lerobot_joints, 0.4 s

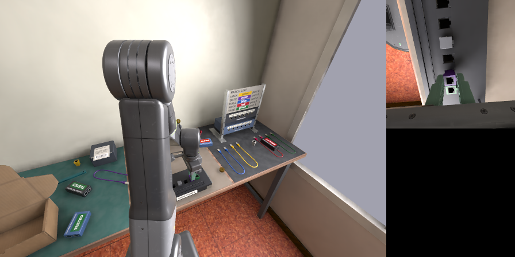R joints 27 27 111 0 42 64, 348 -219 66, 0 0 -100, 100 0 0, 21. Torso joints 458. Base. Camera -89 -37 665, 75 -33 -57, -40 -92 0
{"j1.pos": 26.6, "j2.pos": 27.4, "j3.pos": 110.9, "j4.pos": -0.2, "j5.pos": 41.9, "j6.pos": 63.8, "grip.pos": 19, "t1.pos": 457.7, "forward.pos": 0.0, "left.pos": 0.0, "turn_left.pos": 0.0}

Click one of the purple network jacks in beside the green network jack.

{"j1.pos": 27.1, "j2.pos": 27.7, "j3.pos": 111.0, "j4.pos": 0.2, "j5.pos": 41.3, "j6.pos": 63.0, "grip.pos": 0, "t1.pos": 457.6, "forward.pos": 0.0, "left.pos": 0.1, "turn_left.pos": 0.0}
